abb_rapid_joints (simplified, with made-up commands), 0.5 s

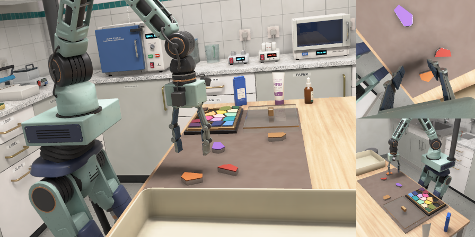R joints 32 26 20 120 -14 36 -78, 426 -111 82, 0 0 -100, 96 -27 0, 75. Torso joints 417. Base. Camera 683 -1064 447, -28 92 -27, 96 25 -12
MoveAbsJ [32.4,25.7,19.6,120.0,-14.2,36.4,-77.7], v10, fine, tool0;
g_MoveTo 75.0;
Set_torso [416.8];
Set_base [0.0,0.0,0.0];

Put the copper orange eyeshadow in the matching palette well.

MoveAbsJ [40.7,30.9,19.8,113.7,-16.8,37.4,-92.8], v200, fine, tool0;
